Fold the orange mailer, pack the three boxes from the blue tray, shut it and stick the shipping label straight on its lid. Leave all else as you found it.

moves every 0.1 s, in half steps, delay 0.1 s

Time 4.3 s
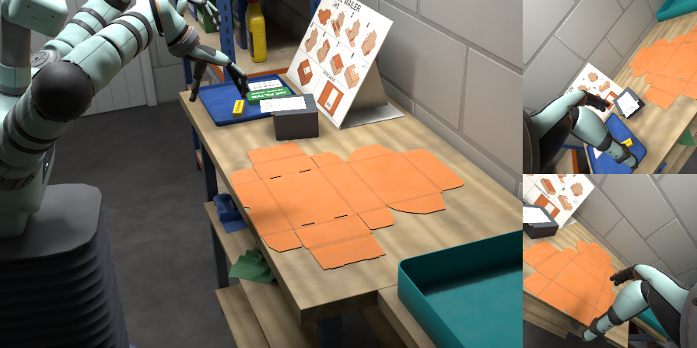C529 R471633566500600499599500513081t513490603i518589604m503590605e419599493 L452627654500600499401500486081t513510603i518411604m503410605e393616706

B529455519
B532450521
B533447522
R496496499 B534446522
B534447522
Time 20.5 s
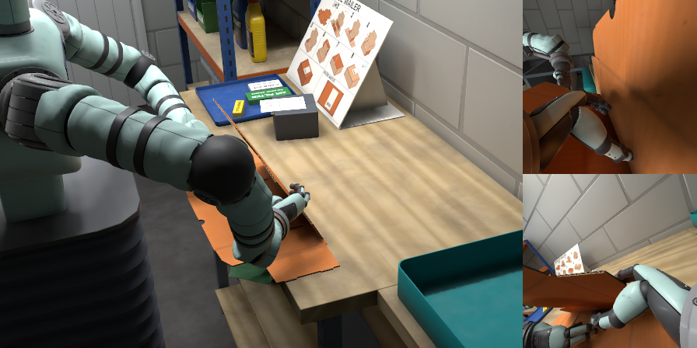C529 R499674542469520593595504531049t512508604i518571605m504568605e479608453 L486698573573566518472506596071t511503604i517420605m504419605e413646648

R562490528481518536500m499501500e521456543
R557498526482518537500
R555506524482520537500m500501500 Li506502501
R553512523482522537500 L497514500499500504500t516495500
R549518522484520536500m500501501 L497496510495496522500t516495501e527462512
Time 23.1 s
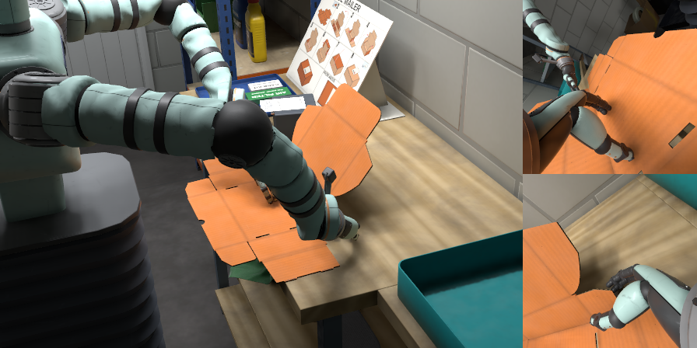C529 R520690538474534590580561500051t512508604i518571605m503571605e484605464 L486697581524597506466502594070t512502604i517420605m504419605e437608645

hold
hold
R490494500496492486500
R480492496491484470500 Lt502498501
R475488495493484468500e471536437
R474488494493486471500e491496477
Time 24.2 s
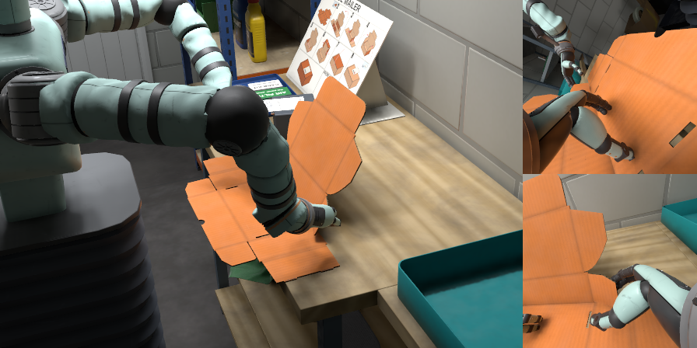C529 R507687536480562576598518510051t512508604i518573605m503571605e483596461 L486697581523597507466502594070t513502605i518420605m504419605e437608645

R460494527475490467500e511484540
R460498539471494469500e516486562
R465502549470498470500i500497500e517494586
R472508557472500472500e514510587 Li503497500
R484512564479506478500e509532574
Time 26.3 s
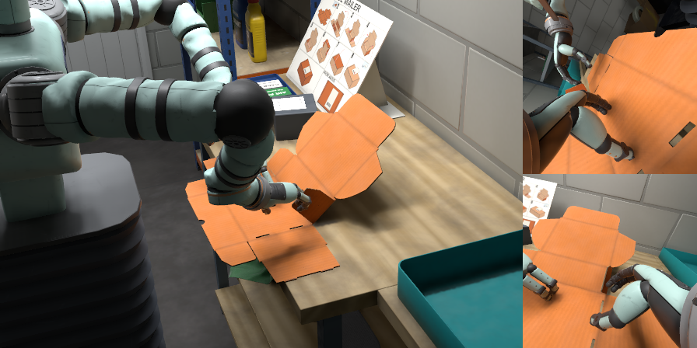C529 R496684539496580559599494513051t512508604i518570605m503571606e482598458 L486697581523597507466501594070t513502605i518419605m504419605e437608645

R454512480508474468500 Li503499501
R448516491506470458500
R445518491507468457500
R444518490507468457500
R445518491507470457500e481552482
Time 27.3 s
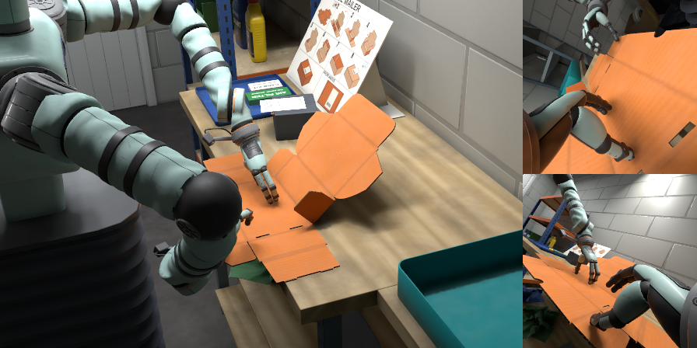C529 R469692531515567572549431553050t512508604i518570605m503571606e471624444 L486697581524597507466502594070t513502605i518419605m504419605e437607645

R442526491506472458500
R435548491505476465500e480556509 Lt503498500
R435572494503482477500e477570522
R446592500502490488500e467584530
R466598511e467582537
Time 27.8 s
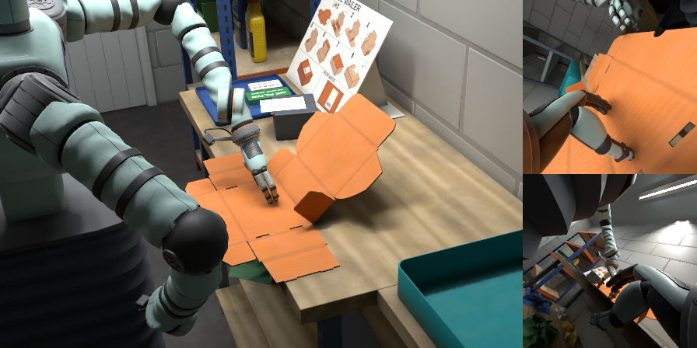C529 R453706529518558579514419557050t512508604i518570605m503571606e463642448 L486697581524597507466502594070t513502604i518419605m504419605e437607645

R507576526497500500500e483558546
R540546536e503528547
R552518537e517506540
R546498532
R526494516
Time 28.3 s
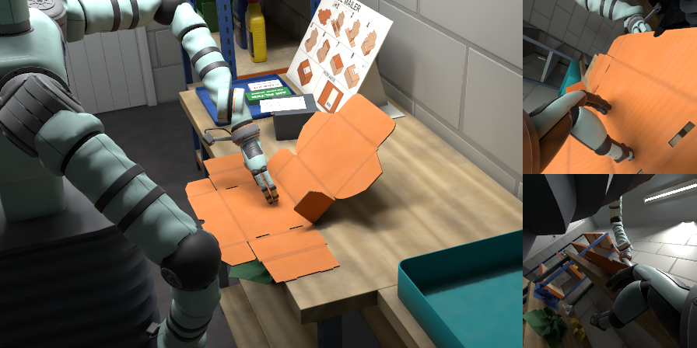C529 R458721537518558579513419557050t512508604i518570605m503571606e463650459 L486697581524597507466502594070t513502604i518419605m504419605e437607645

R509496505
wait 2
Li503499500
Lt503498501
R498498499
R500498497
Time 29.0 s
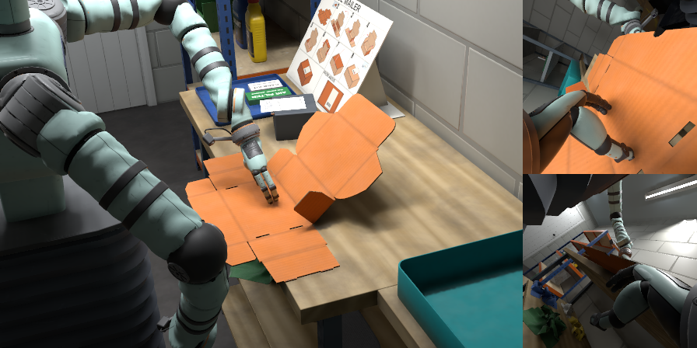C529 R460721538518559579513419557050t512508604i518570605m503571606e464650459 L486697581523597507466502594070t513502604i518419605m504419605e437607645

Li503499501
hold
hold
R496468499497502500500 Li503499500
R491440498494502501500
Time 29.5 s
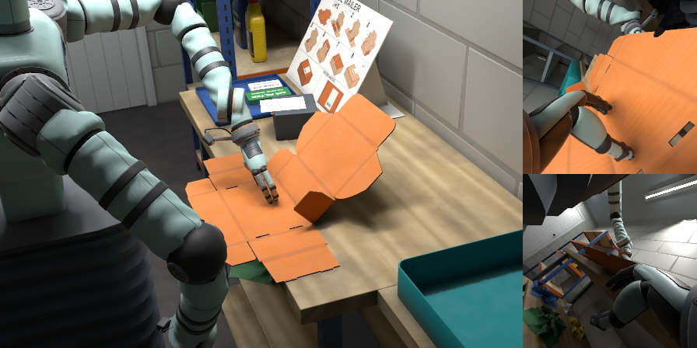C529 R460718537519560578513420558050t512508604i518570605m503571606e465648457 L486697581524597506466502594070t513502605i518419606m504419605e437607645

R491432498492502504500 Li503499499
R496430499492504504500e523444472
R506428502487504503500m501501499
R515430504483504504500
R522436508474504507500m500504499
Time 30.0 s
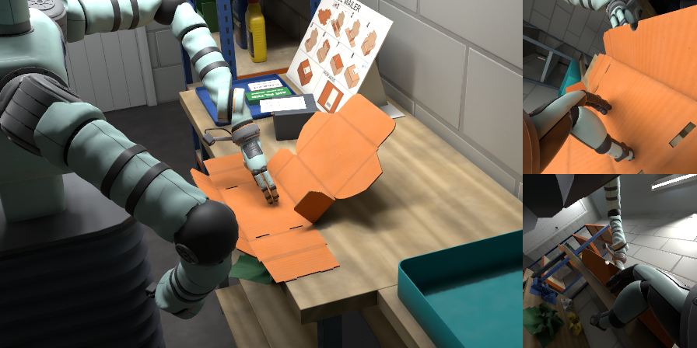C529 R460700537520569569518428567048t512508604i518570605m504568605e471631449 L486697581524597507466502594070t513502605i518420605m504419605e437607645

R530442511464502509500
R537450515460502514500m499504500e540402520
R543460517459502515500m499505500e544398541
R544470518457502514500e541398560
R546478520459502513500 Lt503497500
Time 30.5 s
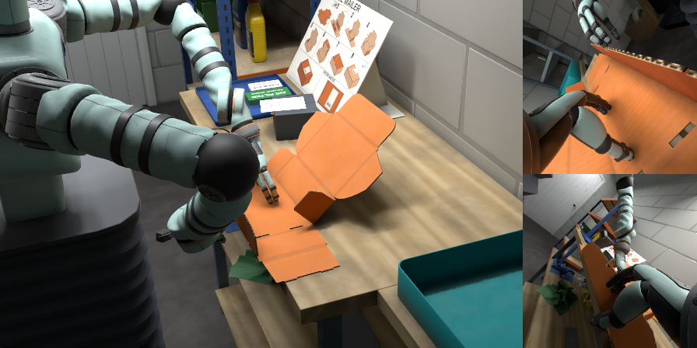C529 R469689539511591539526459587050t512508604i518570605m504570605e481606456 L486697581524597507466502594070t513502605i518420605m504419605e437607645

R550488521459502513500m499505501
R553498520463502511500m498504501
R538500513476502507500m498504501
hold
hold
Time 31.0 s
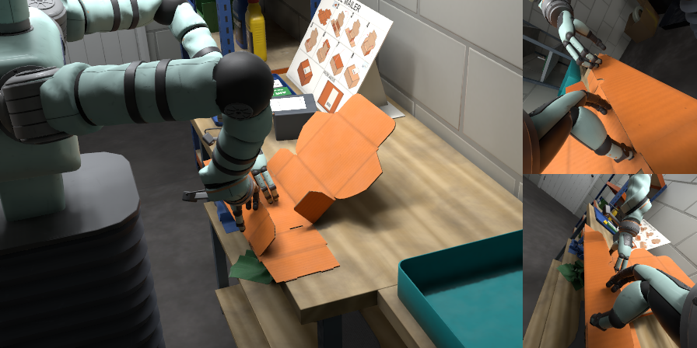C529 R478688542504599515529484595050t512508604i518570605m503571605e485590472 L486697581523597507466501594070t513502604i518419605m504419605e437607645

R501500498501500498500 Lt503498501
R484498492512500495500
R466498485526502490500m499503501 Li503500501
R460502483533502488500
R463510485534500489500
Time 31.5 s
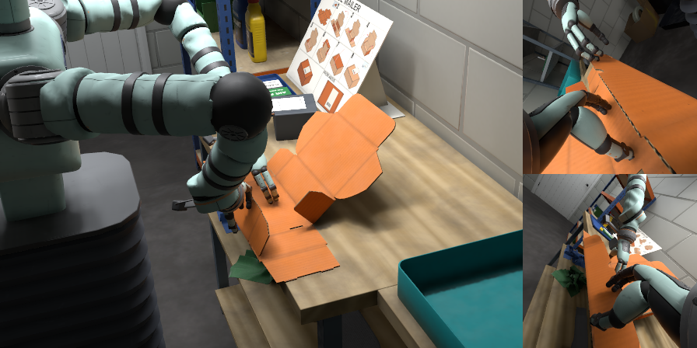C529 R472688540510595531527468591052t512508604i518570605m503573606e483599461 L486697581524597507466502594070t513502605i518419606m504419605e437607645

R466516488534498489500m500500501 Li503500500
R467522486534498489500m500499500
R469528487536498491500
R470524489533500491500m500498499
R477474484521504499500m501498499 Li503500500
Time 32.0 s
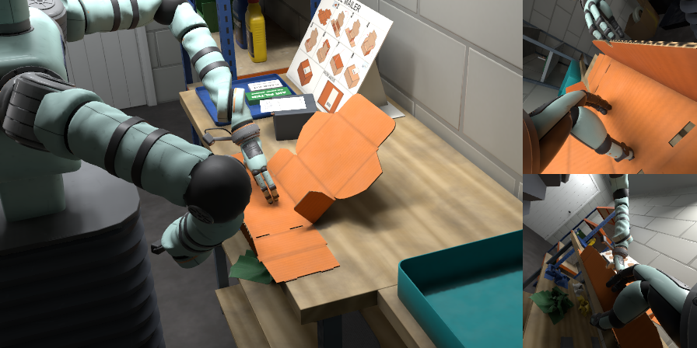C529 R463693538517579559522439576051t512508604i518570605m503572606e474621447 L486697581524597507466502594070t513502605i518419606m504419605e437607645

R489424478508508509500
R508430478501518524500
R523462478499528536500
R532480477500534538500
R535482477498534540500
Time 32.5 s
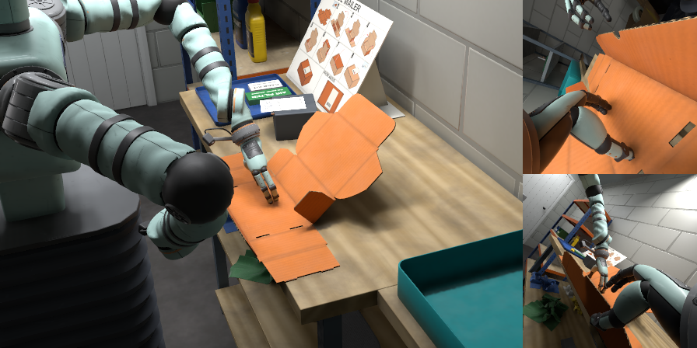C529 R466680531510581558551445567050t512508604i518570605m504571605e470609438 L486697581524597507466502594070t513502604i518419605m504419605e437607645

R533484478498534540500
R533486478498534540500
R533486478498534540500
R532484477498534540500
R535488477498534540500
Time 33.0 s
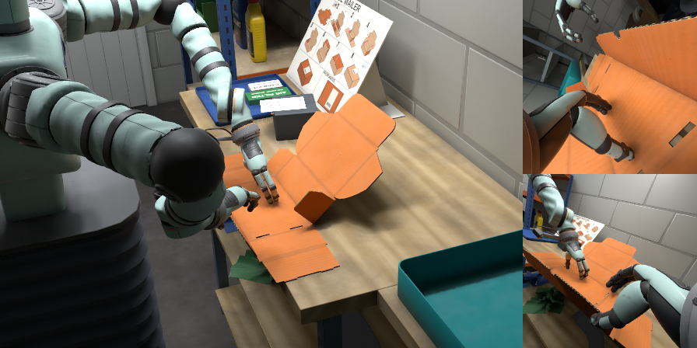C529 R475676525496583556585474545050t512508604i518570605m504571605e468599436 L486697581524597507466502594070t513502604i518419605m504419605e437607645

R532500480498532537500
R524542489500524526500
R517582498499514514500 Lt503497501
R516582506
R516558506
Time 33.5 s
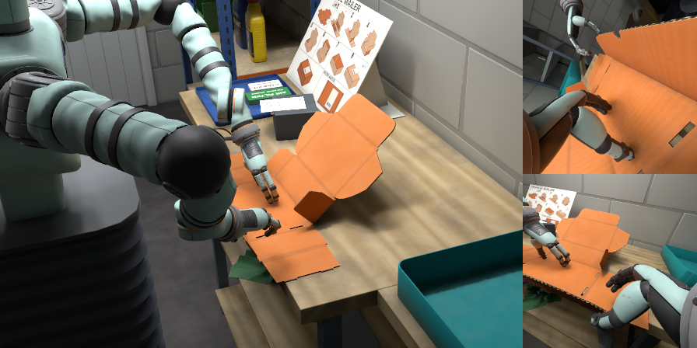C529 R481690522489582556596494528050t512508604i518570605m504571605e472604440 L486697581524597507466502594070t513502605i518420605m504419605e437607645

R509530502
R502508501 Lt503497500
hold
hold
R524496512e513492516
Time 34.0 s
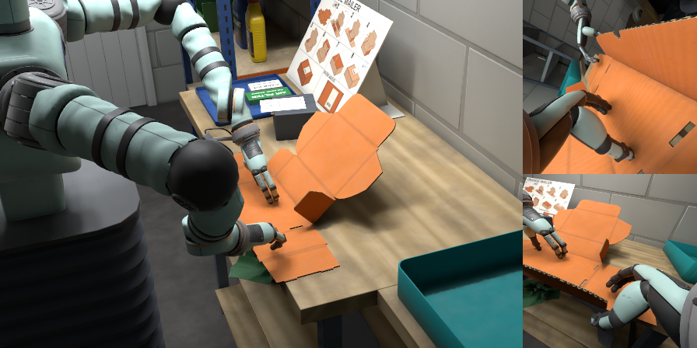C529 R482694523489582556596493528050t512508604i518570605m504571605e472607441 L486697581524597507466502594070t513502604i518419605m504419605e437607645

R545494524
R550486533497498500500
R545480540493496502500
R532482549490494502500t501501500 Lt503496501
R519486559487494503500t501502500
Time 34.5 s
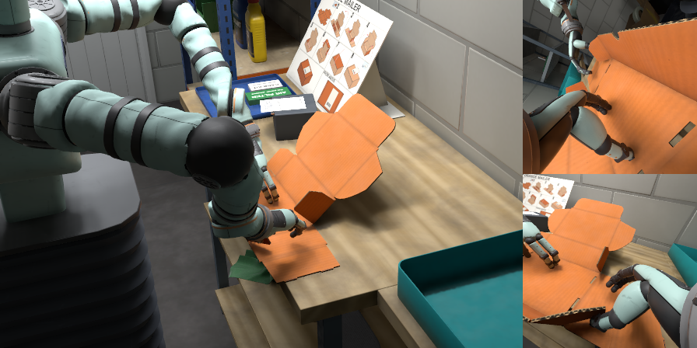C529 R494691532486584552595496531052t512506604i518570605m504571605e479602452 L486697581524597507466502594070t513502604i518419605m504419605e437608645

R502492564487490503500
R488498562487488503500t502503501
R473504555489488507500
R463510548490486510500e516484575
R455516539491484511500e512484577
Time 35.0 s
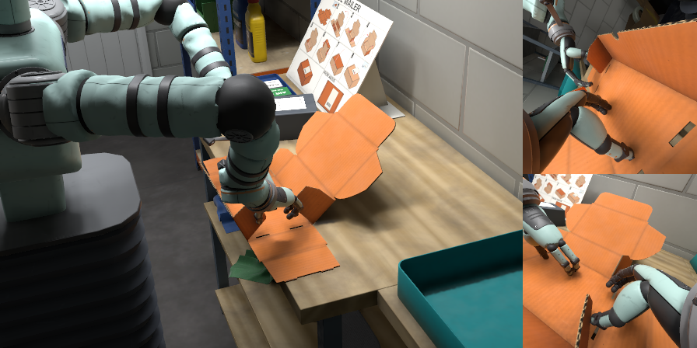C529 R489692547476588541591505542049t512509605i518570605m504571605e486596473 L486697581524597507466502594070t513502604i518419605m504419605e437608645

R454520527491486511500e508488566
R471512513494492508500t502499500e503496544
R490504502
Rt501498499 Li503501500
hold
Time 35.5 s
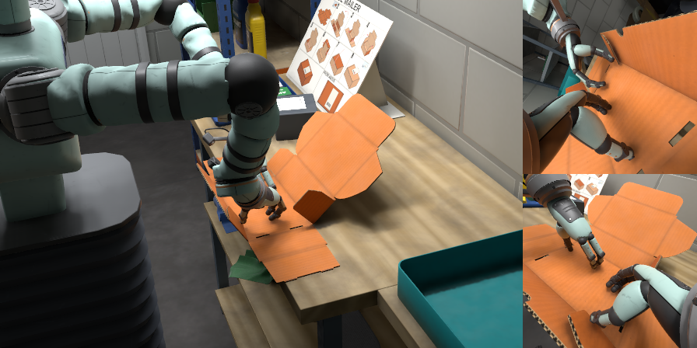C529 R482695550469588535587511548048t514510605i518570605m504571605e487595482 L486697581523597507466502594070t513502605i518419605m504419605e437608645

R500498500t500497499
R502492501501500498500t499497500
R506458499506508492500
R511424493512518489500t499498500 Li503501501
R518414484520518491500
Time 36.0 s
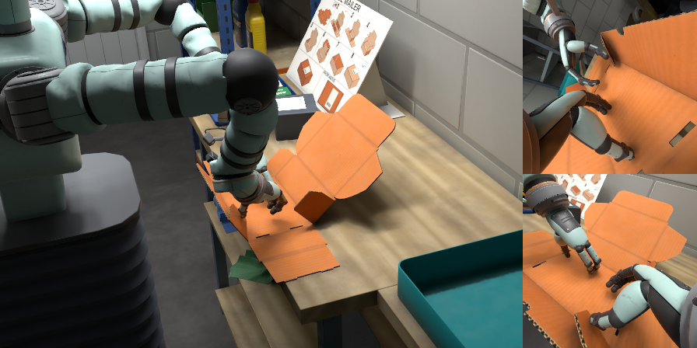C529 R484686550476588541591505542051t513508604i518570605m504571605e486589479 L487697581523597507466501594070t513502605i518419605m504419605e437608645

R527422476529514496500t499499500
R537438468537512499500t499500500
R542458465543508504500t500501500
R539482478544504510500
R532500495543500514500 Li502502500
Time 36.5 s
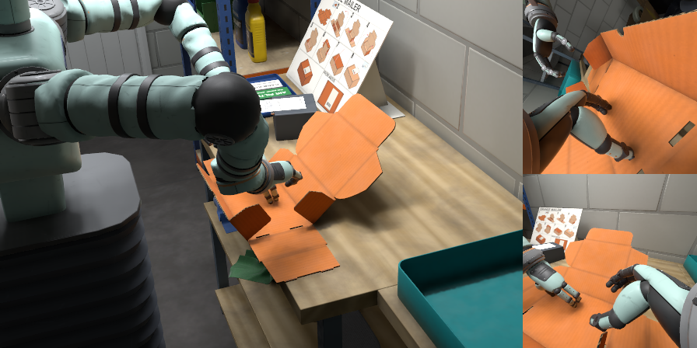C529 R493672544479568570594495533051t513507604i518570605m504571605e479596451 L486697581524597507466502594070t513502605i518419606m504419605e436608645

R529508506543496514500
R528510507543496514500
R526510503535498514500e441632462
R525512497530502511500e462590487
R521512499527502512500e495534512
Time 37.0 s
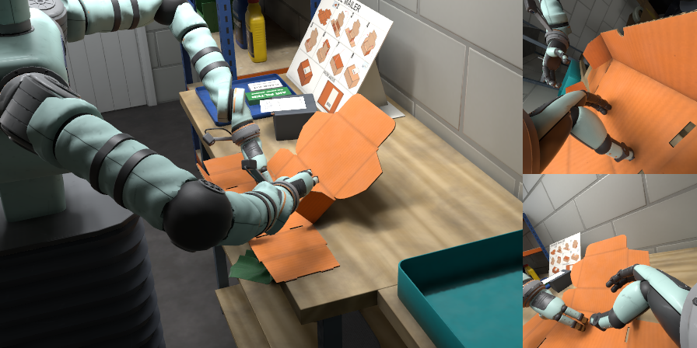C529 R500673546470537588594496534050t513508604i518570605m504571605e467625440 L486697581524597507466502594070t513502604i518420605m504419605e437608645

R515512504524500509500e515508523
R511510506516498506500e515504523
R505508504507498504500 Li503501501
hold
hold
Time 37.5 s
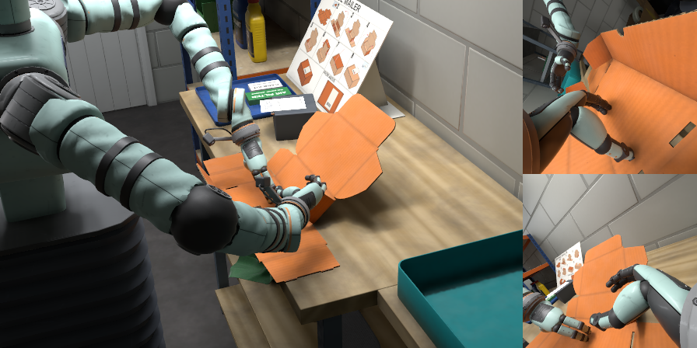C529 R503675547467524591594496534050t513508604i518570605m504571605e470626444 L486697581524597506466502594070t513502604i518420606m504419605e437607645

hold
R502498501t498489500i500508500m500513500
Rt497482499i500516499m500522499
Rt496479497i501522496m500523498 Li503501500
Rt497482494i501521493m500519496
Ri501517493m500514496
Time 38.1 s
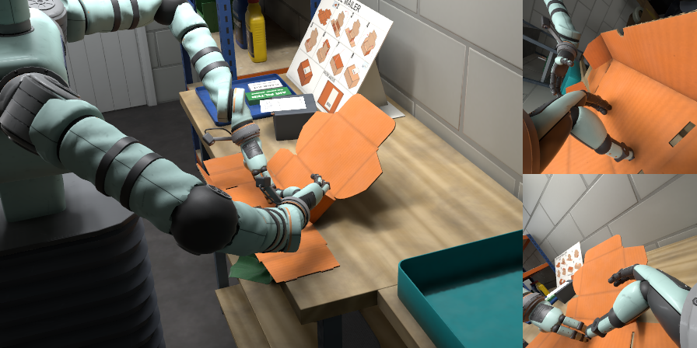C529 R503675547468524591594496534081t509488602i519589603m504593604e470626444 L486697581524597506466502594070t513502604i518419605m504419605e437608645

Ri501511495m500511497
Ri501506497m500508498
hold
hold
R503506505495504512500
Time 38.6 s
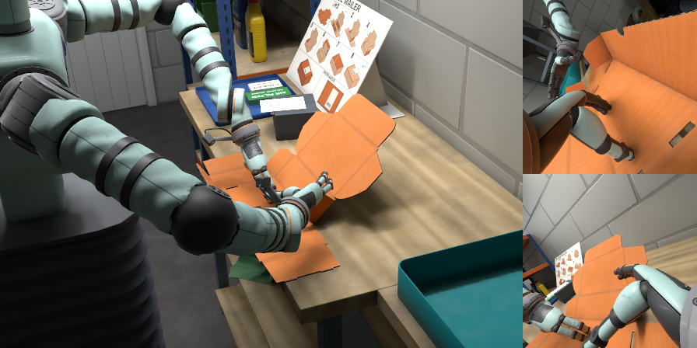C529 R503675547468524591594496534081t508480599i520604597m503608600e470626444 L486697581524597507466502594070t513502604i518419605m504419605e437608645

R507516511493506525500
R508518512491508526500
R508512509493508525500
R494504498507502514500
R480498489520498501500
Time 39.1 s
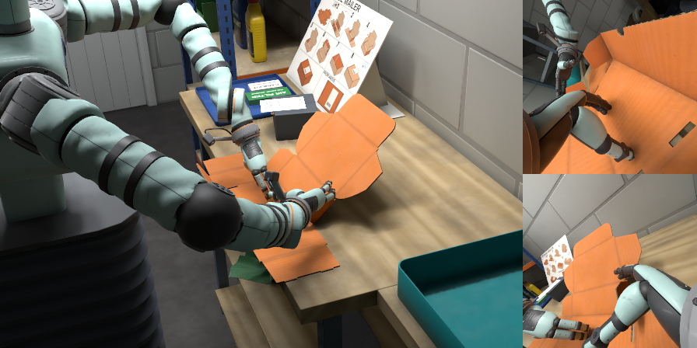C529 R504679549468522592594517529081t508480599i520604596m503608600e472626447 L486697581524597507466502594070t513502604i518419605m504419605e437608645

R467494486518498494500
R460492485509498492500
R457494486504498493500m499498501
R457498486m499497502
R456502487m498496503
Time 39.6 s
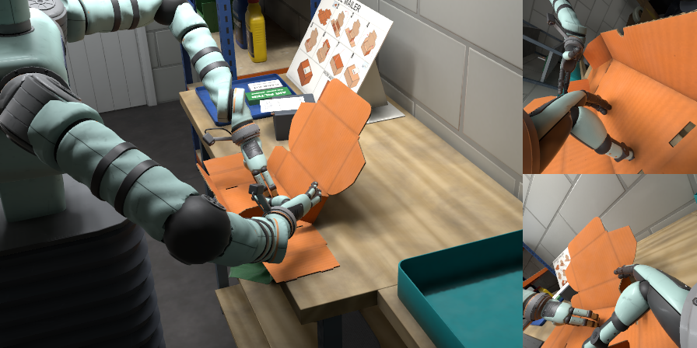C529 R495677545467514593594508532081t508480599i520604596m504609600e466630440 L486697581524597507466502594070t513502604i518419605m504419605e437608645

R460506488500500503500m498495503
R469514493503498497500m497496503
R481518498506496487500m496497502
R492512501505498488500m496500500
R499506502m495502497
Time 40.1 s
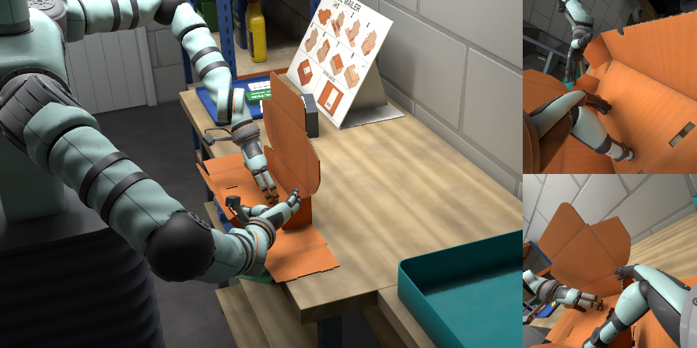C529 R487680542467514593594502533081t508480599i520604596m504605603e462634438 L486697581524597507466502594070t513502604i518419605m504419605e437607645

Rm495505495
Rt494500499m495507493
Rt492503500m494508494
Rt493505501
Rt494506502m493502501
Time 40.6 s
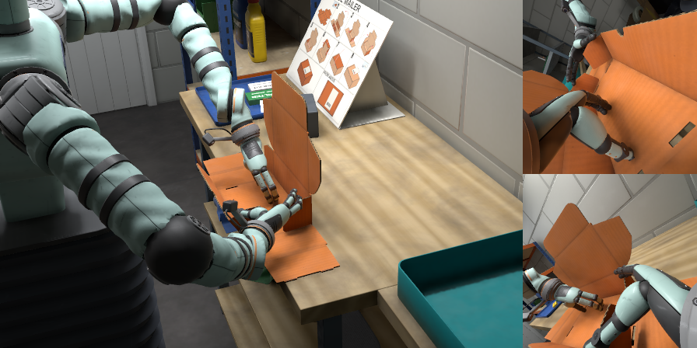C529 R487680542467513594594500533081t506481598i520604596m504612597e462634438 L486697581524597507466502594070t512502604i518419605m504419605e437608645

Rt502508504i498484507m498483508
R509504502t507512505i498479509m500471509
R516504503i498482507
R517504504501500498500
R515504504504498495500t501505502m499493501
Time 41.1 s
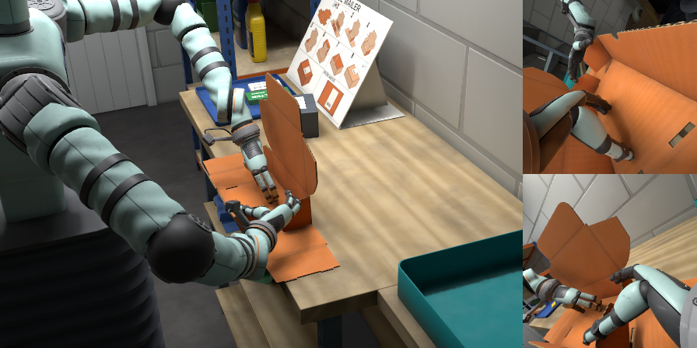C529 R489681542467513594594501533081t513492604i518584605m505588605e463634439 L486697581524597507466502594070t513502604i518419605m504419605e437608645

R513504506507498495500t500505501i500497500m498499500
R512506507505500497500t499509502i500495501m498499500
R512506510505500497500t499510501i500495501 Lt504496501
R511508512505500497500m497499500
R508508512505500497500t498505500m497500500
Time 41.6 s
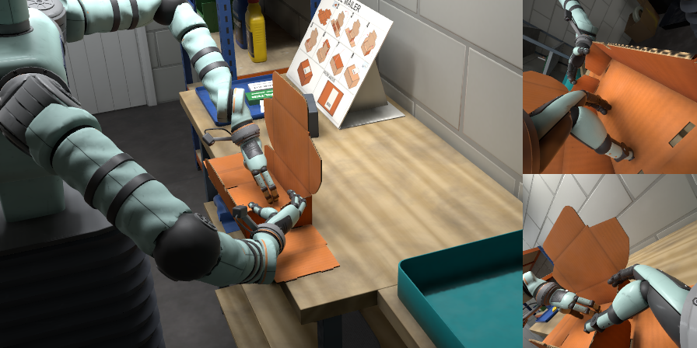C529 R492681544467509594594493534066t515501606i518578606m507582605e464636443 L486697581524597507466502594070t512502605i518419605m504419605e437608645

R503510513504500498500t498502500
R500510513503500500500t498499500i500501500 Li503502501
R500510513501500498500t497497500i500502500 Lt504496500
R502508510t497495499i500503499m496501500
R502508504
